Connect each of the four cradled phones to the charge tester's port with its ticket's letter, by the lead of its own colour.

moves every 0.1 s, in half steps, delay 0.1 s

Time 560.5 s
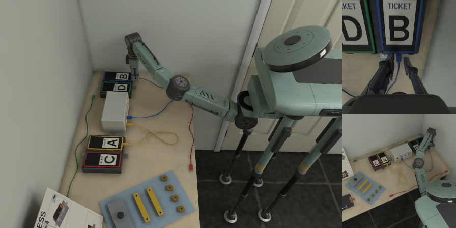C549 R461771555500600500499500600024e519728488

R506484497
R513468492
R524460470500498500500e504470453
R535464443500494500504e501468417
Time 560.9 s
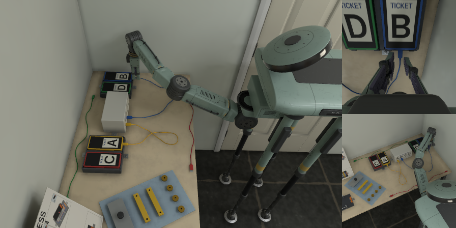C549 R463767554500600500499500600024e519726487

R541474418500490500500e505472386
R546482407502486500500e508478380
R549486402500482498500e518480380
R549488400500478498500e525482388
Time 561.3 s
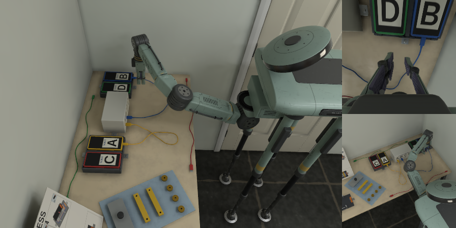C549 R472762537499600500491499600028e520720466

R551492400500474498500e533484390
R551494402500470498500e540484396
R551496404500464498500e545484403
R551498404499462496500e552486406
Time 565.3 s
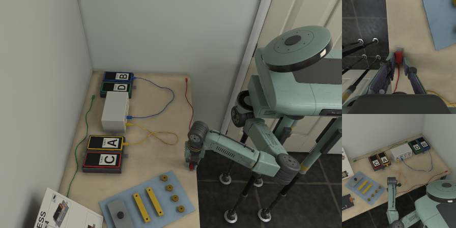C549 R537779416500600500400500500017e621732385

R500504500500500500492
R500504500500500500492
R500504500500500500492
hold
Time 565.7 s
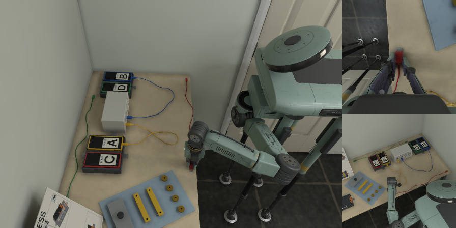C549 R537779416500600500400500500015e621732385

hold
R500488500500502500500
R498466502500506500500e495480505
R491440505500514500500e485466506
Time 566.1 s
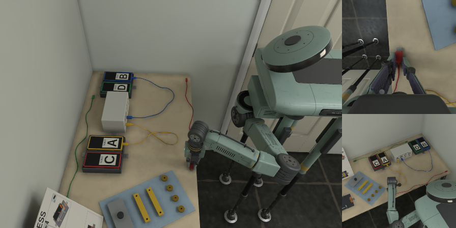C549 R537777416500600500400500501015e621732386

R482426513500522498500
R457432526500532498500
R435448541500538500500
R420472551500540500500
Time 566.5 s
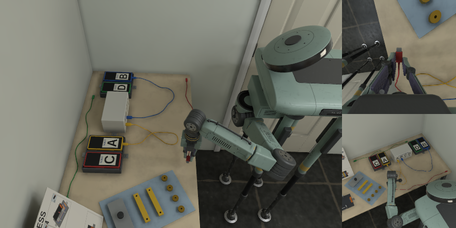C549 R531763420500600500402500520015e614725386

R415490556500540500500
R413498556500540502500e395492514
R413500556500540502500e400492520
R415498560500540502500e401494526
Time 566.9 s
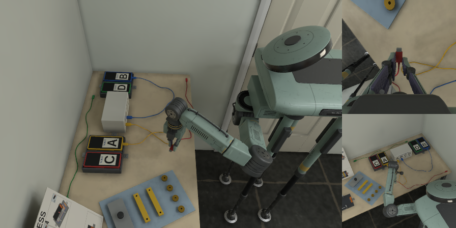C549 R513761431501600500412501547015e591722388

R416500566500540502500
R421500569500540502500
R427500573500540502500
R432500580500542502500
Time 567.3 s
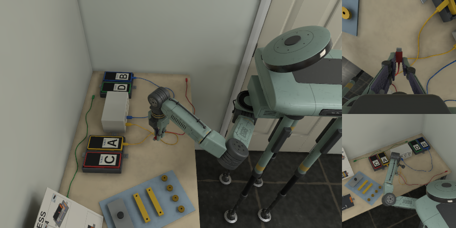C549 R496760445501600500429501571015e570722394

R439500583500540502500e420496551
R448500588500540502500
R456500591500540502500
R461500596502540502500
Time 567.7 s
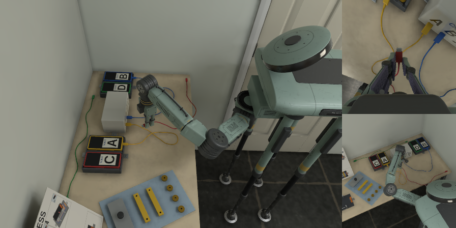C549 R484760463501600499454501589015e552722405

R465502598502540500500e438502563
R466508593500540500500e442502564
R466518589500540502500e446508564
R464536563500534502500
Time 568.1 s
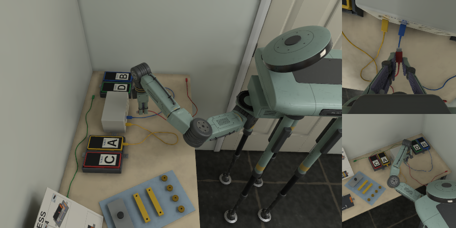C549 R476761484501600500482501598015e537723419

R468548535502528502500
R474546514502518502500
R484534502500508502500
R492518499
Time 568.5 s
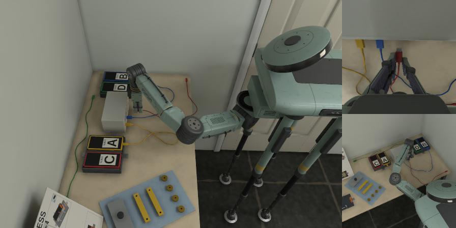C549 R470770491500600500499500600015e530728426

hold
hold
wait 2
R492500499
R482500500
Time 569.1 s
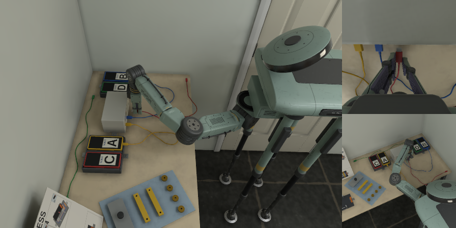C549 R469771491500600500500500600015e530729426

R478502501500498498500
R482502500
R486500500500500500500
R488500500
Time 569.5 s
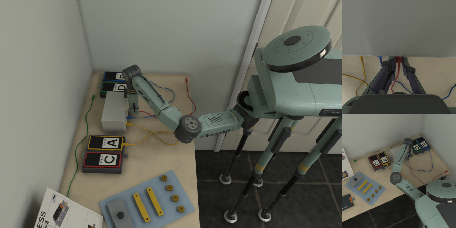C549 R465772491501600500499500600015e528730429

R486500500
R486500500e497494508
R486500500
R484500500
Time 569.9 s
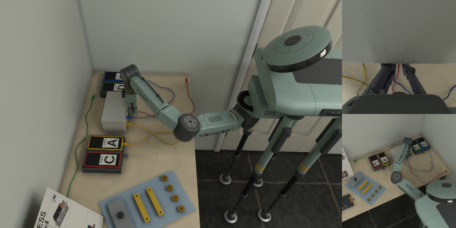C549 R463771491501600500499500600015e527730431

R484500500
R484502500
hold
hold
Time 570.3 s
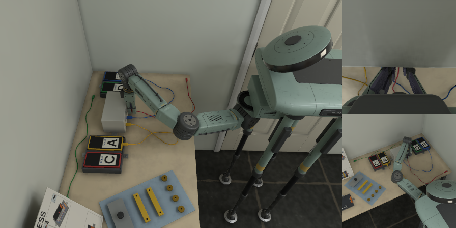C549 R462771491502600500499500600015e526729432

R494502499
R498502498501500506513
hold
R500500500
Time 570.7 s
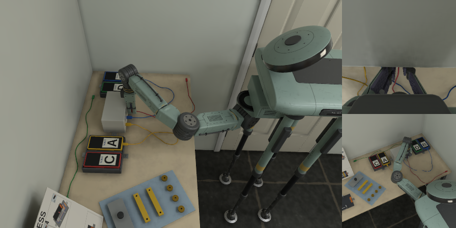C549 R462771491501600500499500600017e527729432

hold
R502500500500500500500
hold
R500500500
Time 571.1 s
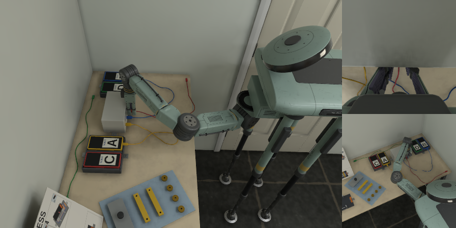C549 R462772490500600500499500600028e527729431

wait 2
R506484501
R513468504500502500500
R529458520500508500500
R544462538500516500496e505476505
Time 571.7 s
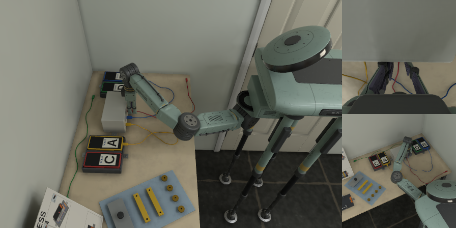C549 R463768491500600500500500600028e527728431

R554470553500528500500e503478510
R559478559500536500500
R561486562500540500500
R563490564500540498500
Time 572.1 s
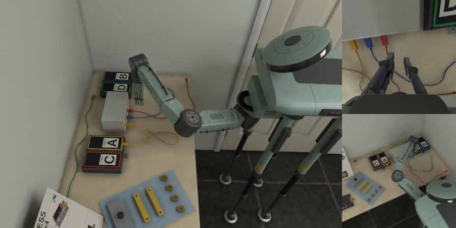C549 R474762501500600500518500598024e528724433

R563494560500540498500
R565496562502540498500e493496519
R565498560502540500500
R563498560500540500500
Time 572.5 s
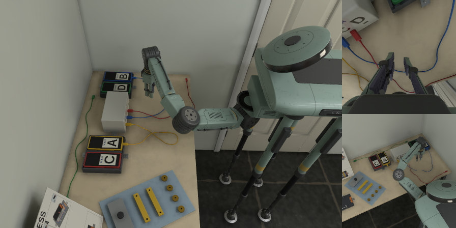C549 R487760514500600500546500589024e526724437

R565500562500540498500
R565502560500540498500
R565500560502540500500e487498538
R563500560502540500500e489496538
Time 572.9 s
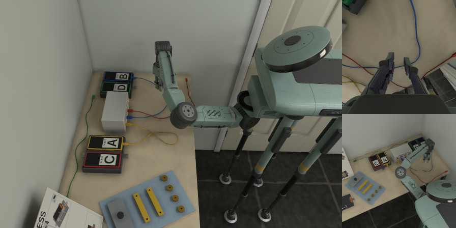C549 R501760527500600500570500572024e524724443

R565502560500540500500e488496546
R565506560500540498500
R565508560500540498500
R563512560500540500500
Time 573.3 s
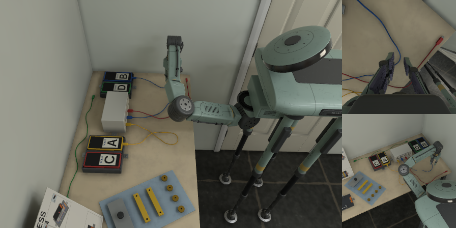C549 R514760540500600500588500548024e521723453

R565516560502540500500
R563520558502540500500e492506556
R558522553500538500500
R551522547500534500500
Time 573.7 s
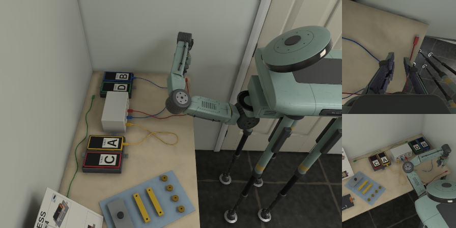C549 R528764552500600500598500520024e519725465

R539518537502526498500
R526512525502518498500
R512506511500508500500
hold
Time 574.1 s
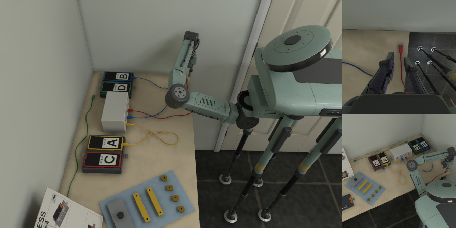C549 R536767560500600500600500501024e518727474

R500500500
hold
R500502500
R500518502500498500500
R500536502500494500500
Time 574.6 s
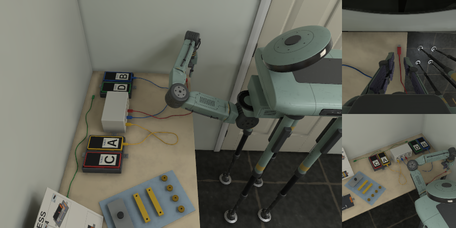C549 R537768561500600500600500500024e518727475

R500546502e495518495
R500544500e495518495
R500536500500498500500e497512496
R502522502e498508498
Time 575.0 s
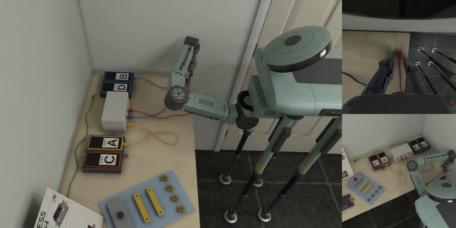C549 R537777561500600500600500502024e517731475

hold
R500504500500500500490
R500504500500500500490
R500504500500500500490
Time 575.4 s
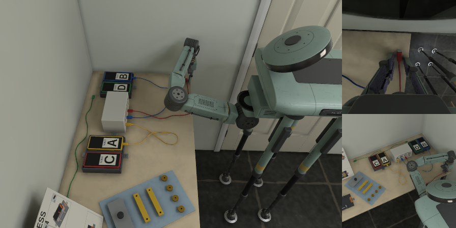C549 R537779561500600500600500503023e516732474

R500504500500500500490
R498502500500500500485
hold
hold
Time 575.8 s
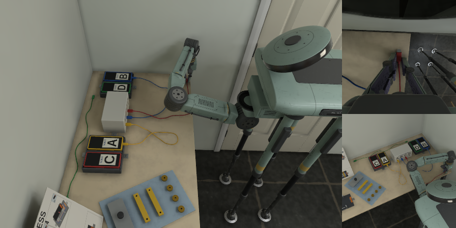C549 R537779561500600500600500503012e516732474

hold
hold
R500502500
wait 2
R500482500
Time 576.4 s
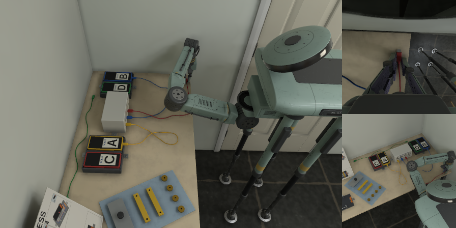C549 R537779561500600500600500503011e516732474

R498460498500498500500
R493434491500496500500
R483422476500494500500e511462480
R461432451500490500500e510470452
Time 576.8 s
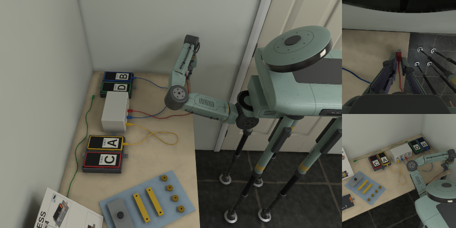C549 R537771560500600500600500505011e517729474

R442454429500486500500e508484426
R430478415500480498500
R429492413498478498500e518488409
R429498413498476500500e526478412
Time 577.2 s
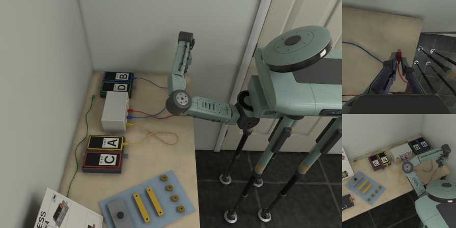C549 R526761547500600501599499515011e519725460

R427498409498472502500e528484413
R427500409500468500500e525500420
R429500409500464500500e525506430
R431500407498462500500e527506434
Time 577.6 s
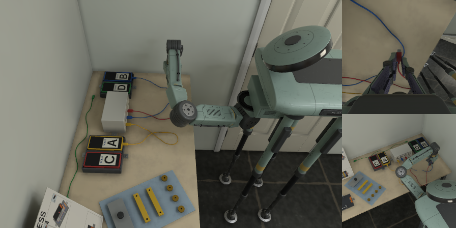C549 R511760528501600501594499534011e524723442

R437498406498462500500e530504437
R440498403498462500500e532502439
R444498401498462502500e534502441
R450500400498462502500e536504442
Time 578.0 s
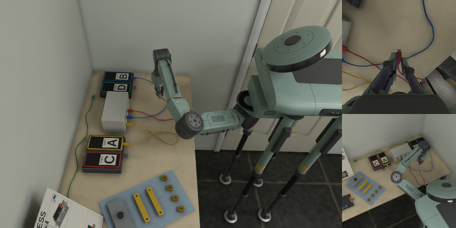C549 R497760508501600500581499559011e531724428

R455500395500460500500e537504446
R461500394500462500500e538504450
R463500392498462500500e540504452
R469500393498462500500e540502456
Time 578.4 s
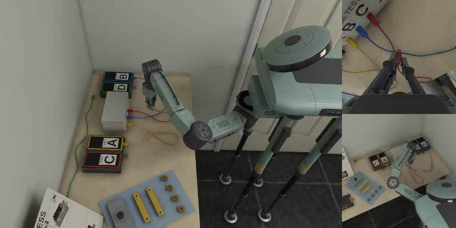C549 R487760485500600501561499580011e539725416

R475500388500462500500e541502458
R479500388500464500500e549486461
R481500390498464500500e550472469
R480498388498466500500e547478471
